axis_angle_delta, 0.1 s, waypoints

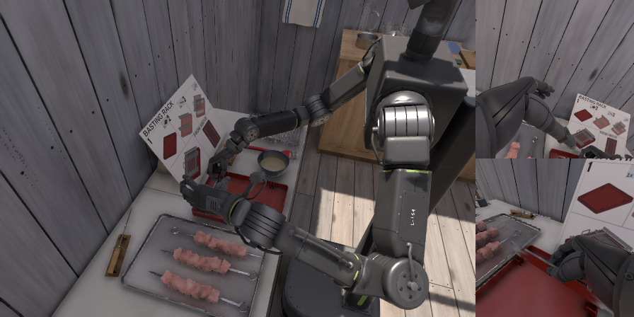R 537 140 85, -17 53 -83, 98 19 -7, 0, tips 13 34 104, 18 47 103, 4 46 101, -8 34 55, -18 33 50. L 470 373 343, 41 -83 -37, -91 -40 -10, 81, tips 13 10 103, 18 -89 104, 3 -90 105, -11 -90 102, -24 -88 86. Base. Camera 260 815 858, 21 -70 -68, -95 -30 1

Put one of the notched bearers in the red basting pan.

right position: -0.1 0.1 -0.5; rotation: 0.28 -0.94 -0.20 0.2; gripper: 0.0; thumb: 0.0 0.9 -0.3; index: 0.0 -0.5 -0.2; middle: 0.0 -0.4 -0.3; ring: 0.0 0.0 0.0; little: 0.0 0.1 0.0
left position: 0.0 0.0 0.0; rotation: 0.67 -0.62 -0.40 0.1; thumb: 0.0 0.0 0.0
base: 0.0 0.0 0.0
